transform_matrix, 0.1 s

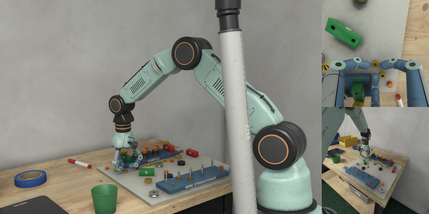R 521 184 28, 0 0 -100, 55 84 0, 27, tips 0 -22 132, 19 11 132, -19 11 132. Base. Camera -599 803 509, 80 -57 -19, -58 -81 -2
matrix: -0.836 0.549 -0.002 0.521 0.549 0.836 -0.003 0.184 0.000 -0.004 -1.000 0.028; gripper: 0.027; thumb: 0.000 -0.022 0.132; index: 0.019 0.011 0.132; middle: -0.019 0.011 0.132
base: 0.000 0.000 0.000

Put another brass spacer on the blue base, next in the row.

matrix: -0.836 0.549 -0.002 0.521 0.549 0.836 -0.003 0.184 0.000 -0.004 -1.000 0.021
